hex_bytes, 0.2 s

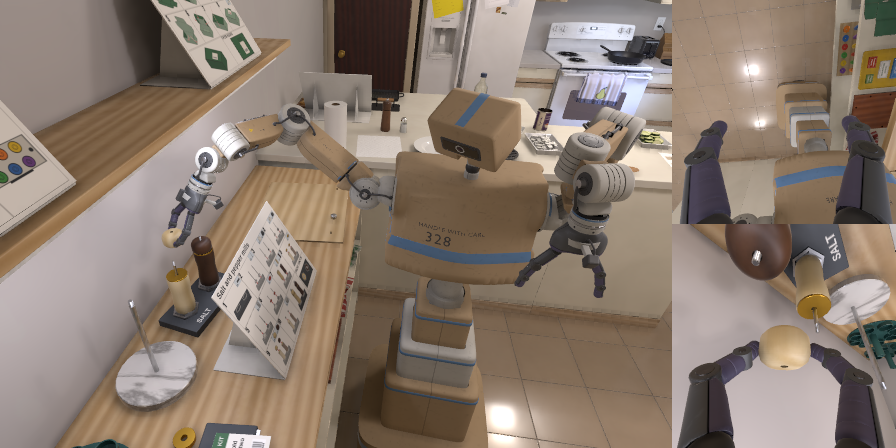R -437 648 897, -50 81 -31, 53 0 -85, 50, tips 0 -33 146, 0 34 146. L 454 559 607, 0 100 0, -98 0 21, 126, tips 0 75 146, 0 -74 147. Base. Camera 902, 0 56 83, 100 -1 0

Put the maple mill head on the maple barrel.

73896A8AD75F7EF702B86800800800800800800805803800800800800000800800800800800800800800800
